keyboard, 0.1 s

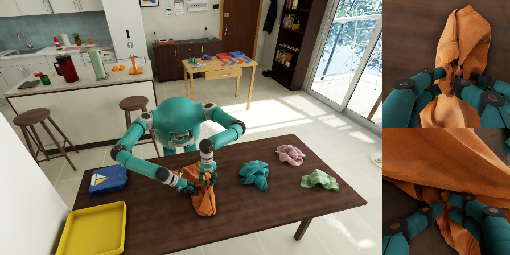R -34 928 692, 62 78 13, 78 -58 -22, 7, tips 0 -13 145, 12 11 147, -12 11 147. L 53 844 679, 3 99 -13, -96 0 -28, 0, tips 0 10 146, 12 -7 148, -12 -5 147. Base. Camera 959, -3 58 82, 100 5 0

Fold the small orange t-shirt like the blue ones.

R> x7 thumb 0 1 0 index 0 -1 0 middle 0 -1 0
